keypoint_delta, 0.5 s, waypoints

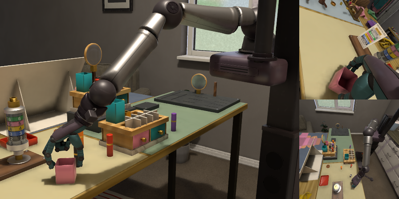R -243 414 884, 0 100 1, -99 0 -10, 64, tips 15 6 125, 24 86 125, 6 85 125, -10 40 66, -22 39 60. Base. Camera 452, 0 24 97, 100 -1 0

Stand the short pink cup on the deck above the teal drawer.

R500502500484499499516499502t500507500i500490500m500491500r500500499l500501499 B500500500
